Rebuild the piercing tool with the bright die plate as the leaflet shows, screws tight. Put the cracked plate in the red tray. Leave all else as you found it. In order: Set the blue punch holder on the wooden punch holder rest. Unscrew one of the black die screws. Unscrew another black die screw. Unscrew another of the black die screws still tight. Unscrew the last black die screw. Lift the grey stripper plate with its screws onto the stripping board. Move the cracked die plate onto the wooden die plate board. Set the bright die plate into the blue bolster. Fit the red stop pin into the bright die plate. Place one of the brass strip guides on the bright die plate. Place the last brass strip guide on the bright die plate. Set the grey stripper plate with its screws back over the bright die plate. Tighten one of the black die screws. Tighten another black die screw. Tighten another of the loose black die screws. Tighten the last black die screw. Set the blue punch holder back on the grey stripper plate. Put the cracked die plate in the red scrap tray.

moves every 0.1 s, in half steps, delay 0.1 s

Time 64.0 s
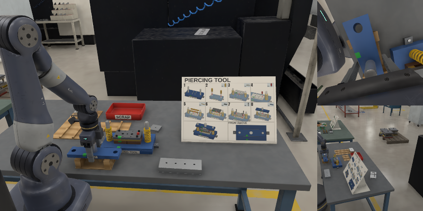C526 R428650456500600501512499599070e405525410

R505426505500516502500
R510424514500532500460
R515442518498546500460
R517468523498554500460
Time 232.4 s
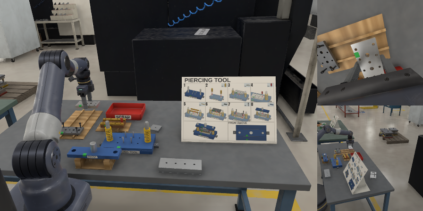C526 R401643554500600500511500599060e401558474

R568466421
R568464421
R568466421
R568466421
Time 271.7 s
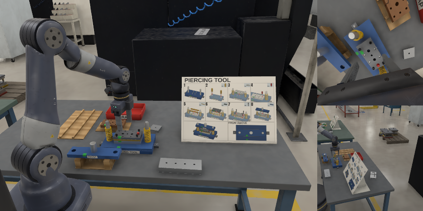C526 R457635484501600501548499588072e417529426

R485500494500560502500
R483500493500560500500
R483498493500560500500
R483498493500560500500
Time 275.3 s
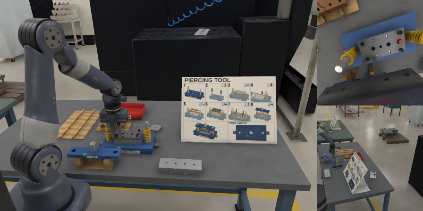C526 R448647480499600500599501489017e418530430

R480498515
R474498484
R483498463
R503500464
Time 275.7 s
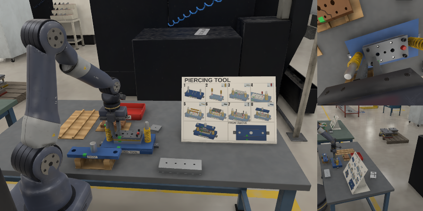C526 R447647482501600501599499489017e416529428

R521500483
R526500514
R517500535
R499500534
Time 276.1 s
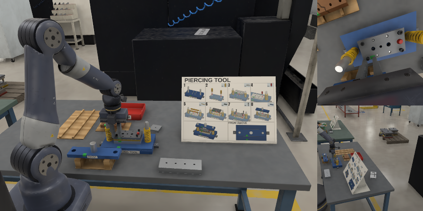C526 R448647480499600500599501489017e418530430

R480500515
R474500484
R483498463
R503498464
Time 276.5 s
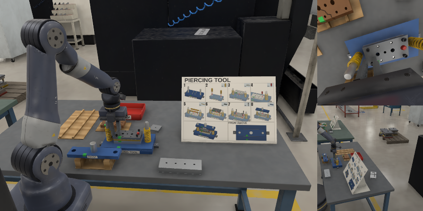C526 R447647482501600501599499489017e416529428

R523498483
R526500514
R517500535
R499500534
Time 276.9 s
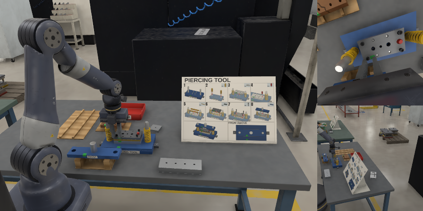C526 R448647480499600500599501489017e418530430

R480500515
R474500484
R483498463
R503500464
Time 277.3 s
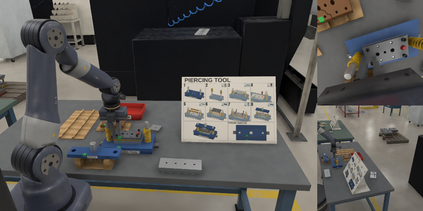C526 R447647481501600501599499489017e416529428

R523500483
R526500516
R517500537
R499498536
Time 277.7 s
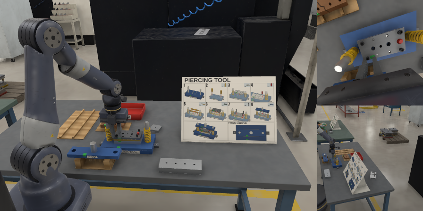C526 R448647480499600500599501489017e418530430

R480498515
R474498484
R483500463
R503500464
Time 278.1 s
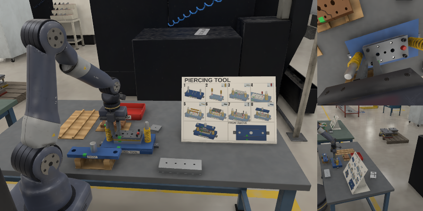C526 R447647482501600501599499489017e416529428

R523500483
R526500514
R515500535
R499500534
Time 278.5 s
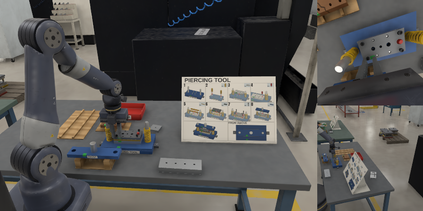C526 R448647480499600500599501489017e418530430

R480498515
R474498484
R483498463
R503500464
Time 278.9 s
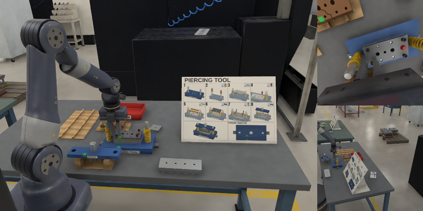C526 R447647482501600501599499489017e416529428

R523500483
R526500514
R517500537
R499500536
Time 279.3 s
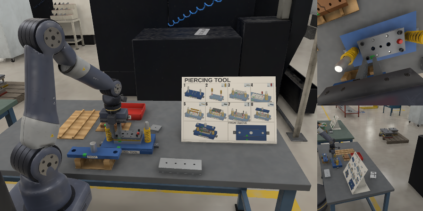C526 R448647480499600500599501489017e418530430

R480500515
R474498482
R483498463
R503500464
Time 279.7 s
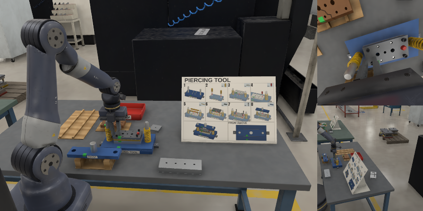C526 R447647482501600501599499489017e416529428

R521500479
R527498512
R517498537
R498498540
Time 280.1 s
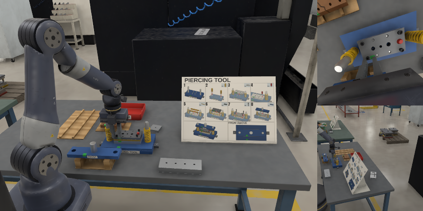C526 R448647479499600500599501489017e418530430

R481500521
R475502488
R483500463
R502500458
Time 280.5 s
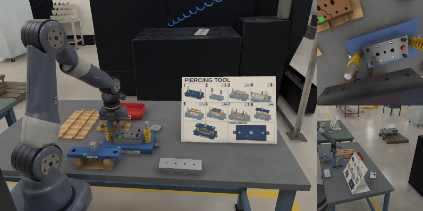C526 R447647482501600501599499489018e416529428

R521500479
R526498514
R517500537
R498500538
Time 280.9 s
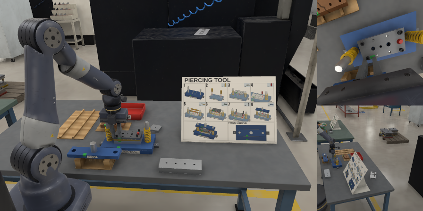C526 R448647480499600500599501489018e418530430

R480500515
R474498482
R483498463
R502500460
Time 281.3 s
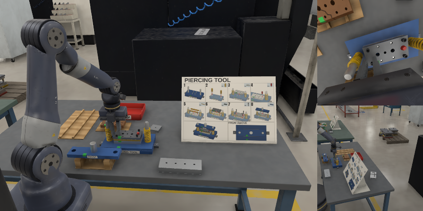C526 R447647482501600501599499489017e416529428

R521500481
R527498512
R517500535
R507498537
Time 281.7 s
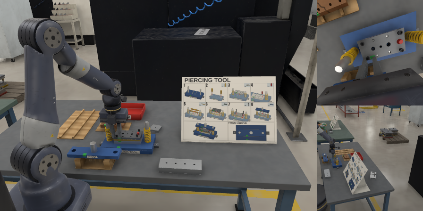C526 R448647478499600500599501489017e417530428

R497500520
R495498505
hold
hold
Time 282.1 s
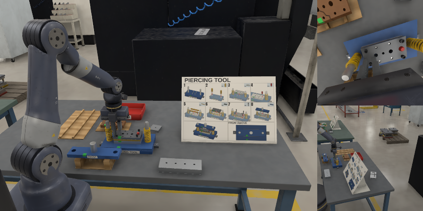C526 R448647483500600500599500489014e417530431

hold
R498500490
R497500481500500500486
R498500484
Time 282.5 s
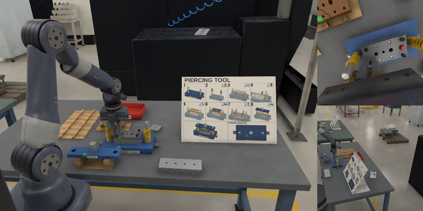C526 R448647482500600500599500489014e417530430

hold
hold
R499500494498506500500
R501500494498534502500
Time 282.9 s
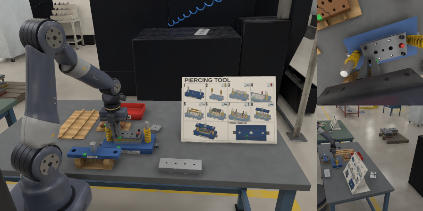C526 R448647481501600501599499487009e416530429

R501500494498564502500
R499500496498580500500
R499502496500576500500
R500502498500548500500
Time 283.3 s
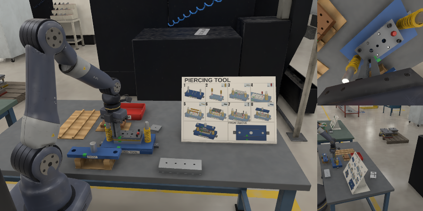C526 R447647481501600500580500440008e416530429

R500502498500518500510
R500502498500504500506
hold
hold
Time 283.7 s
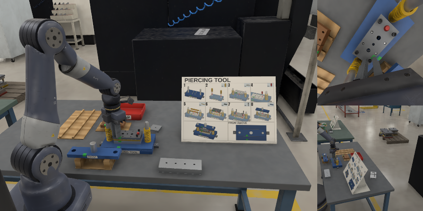C526 R447647481501600500575500433014e417530429

R500498500500494500500
R500498500500466500500
R500498500500436500500
R500500500500422500500
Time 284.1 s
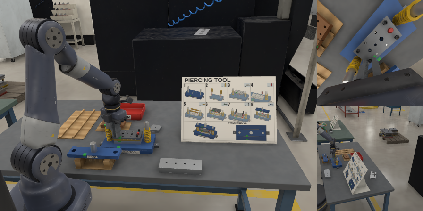C526 R447647481501600500589500454014e416530429

R500500500500424500500
R500500500500452500500
R500500498500484500486
hold
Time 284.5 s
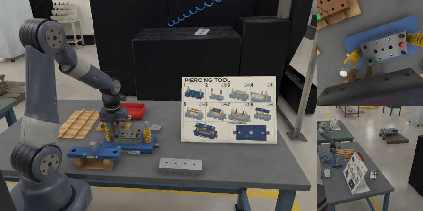C526 R447647481501600500599499488010e417530429

R500498498500500500500
hold
R500498498500506500500
R500498498500534500500
R500498500500564500500
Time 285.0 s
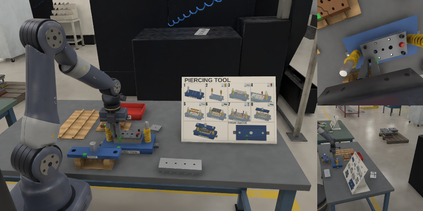C526 R447647481501600500599500484009e417530429

R500498500500580500500
R500498500500576500500
R500500498500548500500
R500500500500518500511
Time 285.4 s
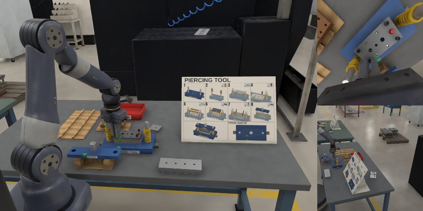C526 R447647481501600500577500436009e417530429

hold
hold
hold
R500494498
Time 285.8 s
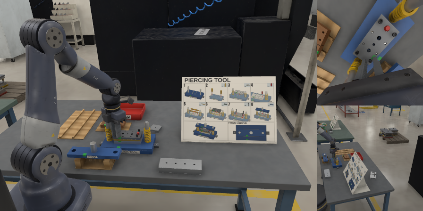C526 R447647481501600500575500433020e417530429

R500474500500498500500
R502458502500494500500
R502466512500478500500
R503484523500462500500
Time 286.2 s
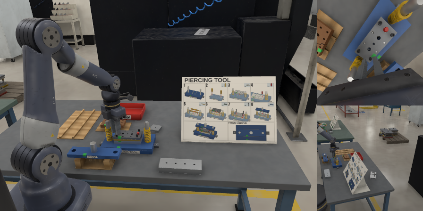C526 R448641481501600500577500436020e415529426

R504500531500450502500
R503508535500444502500
R503514533500446500500
R504516529500454500500
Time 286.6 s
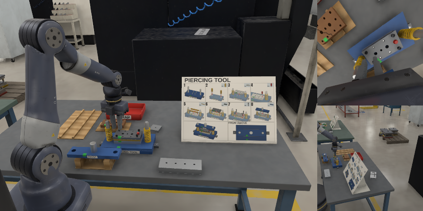C526 R448641488500600500595500470020e417531432

R503522519502470500500
R501528506502486500494
R500520500
hold
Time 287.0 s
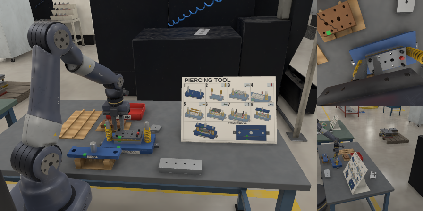C526 R449647492500600500599500488014e419533436

hold
hold
hold
R488498488
R481498481
